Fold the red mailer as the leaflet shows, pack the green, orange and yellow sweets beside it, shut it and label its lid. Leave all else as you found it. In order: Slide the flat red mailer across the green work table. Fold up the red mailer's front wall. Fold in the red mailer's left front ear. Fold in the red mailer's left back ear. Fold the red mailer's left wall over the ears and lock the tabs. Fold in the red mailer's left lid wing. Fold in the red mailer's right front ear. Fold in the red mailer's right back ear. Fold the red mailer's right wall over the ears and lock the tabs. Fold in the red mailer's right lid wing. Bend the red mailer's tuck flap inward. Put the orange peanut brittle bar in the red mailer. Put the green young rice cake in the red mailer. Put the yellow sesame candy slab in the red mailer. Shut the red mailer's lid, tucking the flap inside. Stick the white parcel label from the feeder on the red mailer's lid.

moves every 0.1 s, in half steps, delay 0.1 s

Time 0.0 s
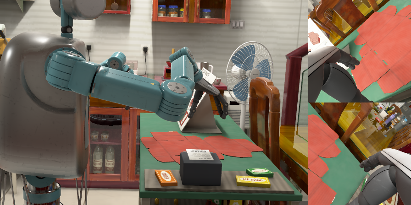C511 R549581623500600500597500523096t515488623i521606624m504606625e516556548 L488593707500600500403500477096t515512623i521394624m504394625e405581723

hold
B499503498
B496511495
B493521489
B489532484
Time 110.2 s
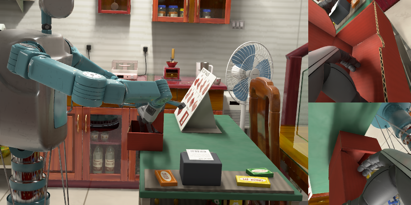C511 R507586661523509597438578508073t515504624i521592625m505592625e455553568 L498624696510599503452502588092t513508623i521402625m504401625e443576777

R511470539459470511500t501526498i499484500m500493500
R505468541465478497500t501526497i500484500m500492500e539436578
R504468540478486482500t499489500i500504500m499499501
R506468538493490471500t498477500i500508499m499502500
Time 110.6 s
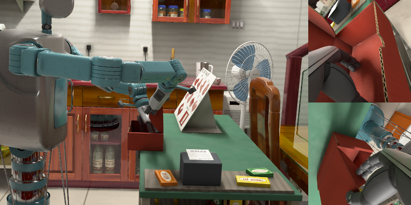C511 R509580669505536593437574475042t518526623i521582626m504585625e466539587 L498624696511599503452502588092t513509623i520402625m504401625e443576777

R506474533500492465500t497471500i500509499
R506482524503494462500t499490499
R506486519504492461500t500500501i499500500m500501500
R505490514503492462500t500504500i499498500
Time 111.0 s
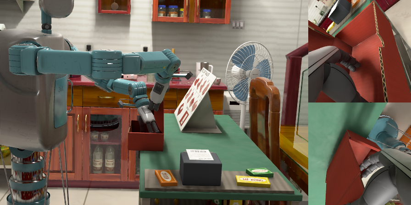C511 R509576674509534594456586473075t515501624i522593625m504588625e465536586 L498624696510599503452502588092t513509623i520402625m504401625e443576776

R501496510503494462500t500504500i499495500
R495502507502494460500t500503500i500493501
R493504504500496462500i500492501e487484471
R491506502500496462500i500491501
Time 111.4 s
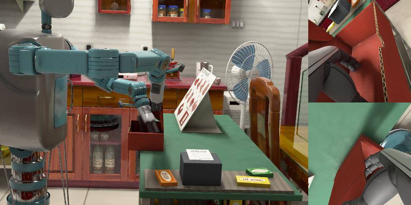C511 R509576675514529595485595473071t516505624i520593624m504588625e463533579 L498624696510599503452502588092t513509623i520402625m504401625e443576777

R491512502500494462500i500491501
R491516502500490462500t498502500i501491501
R491522502497488462500t497502500i502491501
R493532504497488462500
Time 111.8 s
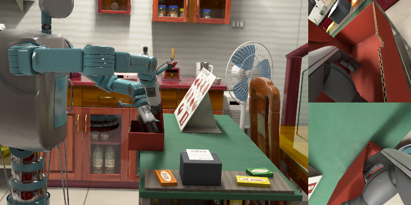C511 R506578675515526595512595472070t517503624i518588625m504588625e460532574 L498624696511599504451502587092t513508623i520402625m504401625e443576776

R496542504499490466500t496504500
R496554504498492474500t495506501i503498501
R500562503499496490500t495509501i503503501e503526503
R504566502498500504500t496511501i503505501e505526509
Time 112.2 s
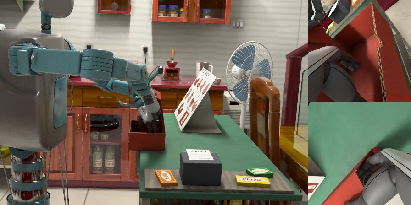C511 R504585675515523596530592473071t515498624i521580626m504588625e460535573 L498625696511599504451502587092t513508623i520401625m503401625e444576776

R506544503498502507500t498514501i502506500e505518509
R504524502t499514500i502506499e503508506
R503512500t499514500i501506499
Rt499514500i500506499
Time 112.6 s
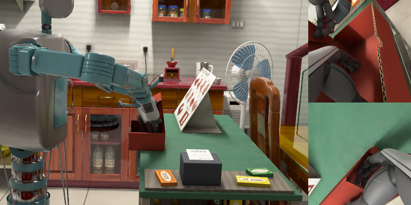C511 R505591676514522596527593474069t514502624i523585626m504588625e460539574 L498625696511599504451502587092t513508623i520401625m503401625e444576776

Ri500506499
Ri500505500
Rt499512500i500504500
hold
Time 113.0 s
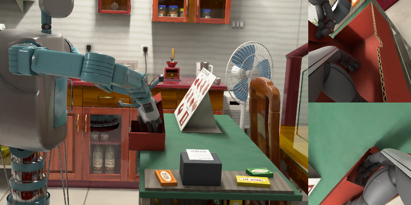C511 R505591676514523596527593474070t514504624i522589625m504588625e460538574 L498625696511599504451502587092t513508623i520401625m503401625e443576776

R502508487t499506501i500509499m500506500
R503504470497498503500t499504501i500510499m500507500
R502498449498498507500t499502501i500510499
R501490431499500514500t500503501
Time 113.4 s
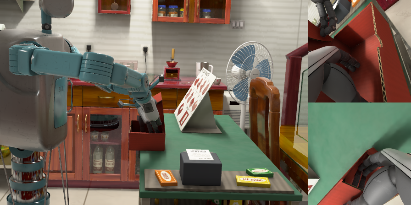C511 R504590671513524596525593474079t514502625i521599625m504594625e458538570 L498625696511599504451502587092t513508624i520401625m503401625e444576776

R498486421501502518500t500503501i500502500
R495484415501506521500t501502501i500496501
R496488433501504518500i500495501
R498494469t501497499i500495501
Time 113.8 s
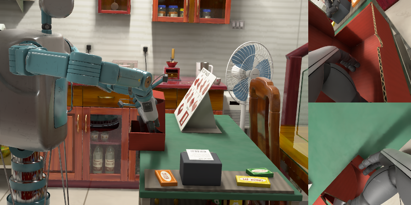C511 R503587656513525596513596474079t514504626i521599625m504595625e452537561 L498625696510599504451502587092t513508623i520401625m503401625e444576776

Rt501495499
hold
hold
R503496489497482479500t500496500i500502500m500502500e491496490 L519524494503502500500
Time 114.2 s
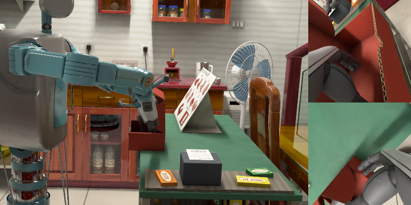C511 R503586654512525596511596474081t515499625i521596626m504595625e450537559 L498625696511599504451502587092t513508623i520401625m503401625e444576776

R504492478493464454500t500491499i500506500m500508500e480500478 L545524483503502497500
R504490472494458446500t500489498i500508499m500511500 L560524480504500496500
R504490475494456446500i500507498 L563524480504500496500
R502488476495456445500 L562524481504500496500
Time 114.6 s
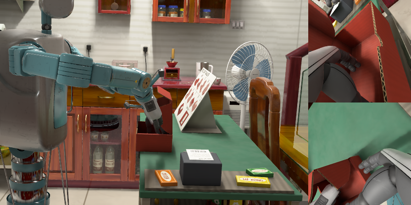C511 R502584650497527596545586477096t515490624i522602625m504604625e446538556 L507624692513599505452502588093t515510623i521402625m504401625e448577771

R502488476495456445500 L562524481506500495500
R504488475494456446500 L563524480506500495500
R504488475494456446500 L563524480506500495500
R502486473495456445500 L562526481506498495500
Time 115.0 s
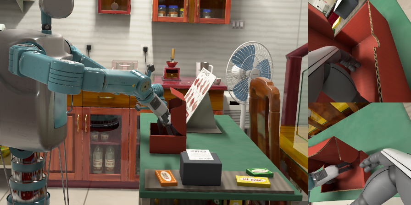C511 R502582644478536591580559495096t515488623i522605624m504606625e441542551 L521624688517598507452503588093t515510623i521402625m504401625e455576762

R501486472494456443500 L562526481506498495500
R501488466492454444500 L562526481507500496500e526488443
R502490460489458447500 L562526481507500496500e526484440
R502494452476474454500 L562526481506500495500
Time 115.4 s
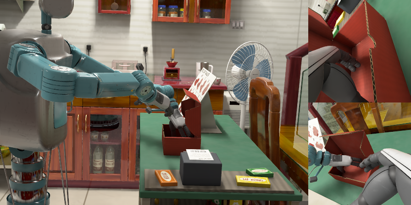C511 R501579637468551580595523523096t515488623i522605624m504606625e437547548 L534624683521597509452502588093t514509623i521401625m504401625e461574751

R501500442459492462500 L562526481506500495500
R503504427446506465500 L562526481507500496500
R504508412443512471500e457458474 L557524482506500497500
R502516417448510480500 L533510491
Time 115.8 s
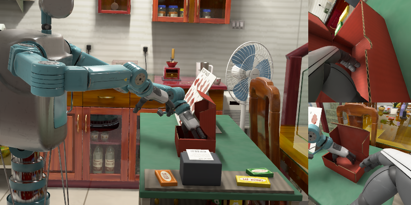C511 R502580620487584553598501522096t515488623i522605624m504606625e428540543 L548624678526596511452503588093t514509623i520401625m504401625e467568732

R501524428454504488500 L506492500504498499500
R500528438456500491500 L494476505t501497501
R497526440458500493500 L489456502
R498524448468500494500 L484428501t500501500i500499500m500499500
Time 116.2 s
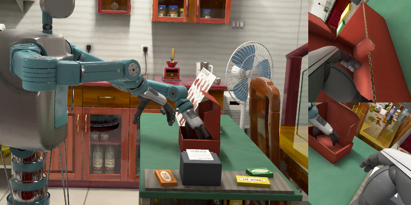C511 R502585606495596527598500520096t515488623i522605624m504606625e425539541 L549621678526596513452501587089t515505625i521402625m504401625e468567733

R500522462479500498500 L480412499
R501514480490500498500 L484440501500500503500
R500506494496500498500
R501502499
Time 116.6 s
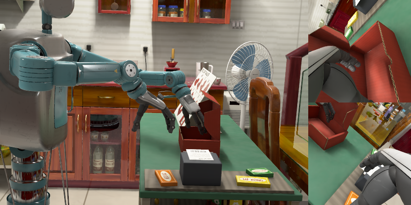C511 R502589598497599514598500520096t515488623i522605624m504606625e423539540 L545607678526596513451501587090t515506624i521400625m504401625e469563740

R500500500 L500500500
R499500499 L496496501
R500506489494500500500 L474478507497492503500
R501516477487500498500 L450458516493482510500
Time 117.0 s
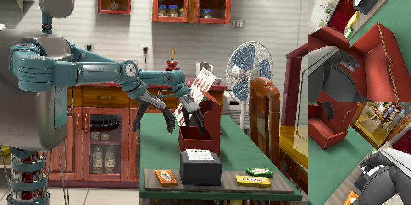C511 R502589598497599513598500520096t515488623i522605624m504606625e423539540 L544606679525596513451501587090t515506624i521400625m504401625e469563740

R501520469483500496500 L427458530491474517500
R501520466483500496500 L415474540489470521500
R501522466483502496500 L413490556489480518500
R503522468483502496500 L418498570492494512500
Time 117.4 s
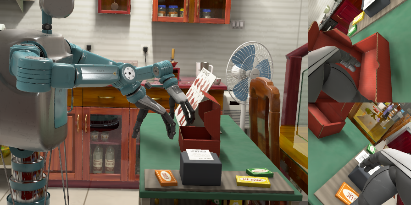C511 R503594590500600500598500519096t515488623i522605624m504606625e421540540 L526599687511599508435501576090t515506624i521400625m504401625e463565758

R503524470485500498500 L425504580494504511500
R501528472487500498500 L430508584494506511500
R502534476 L431510585495506510500
R504536480 L431508585494506508500e429482588
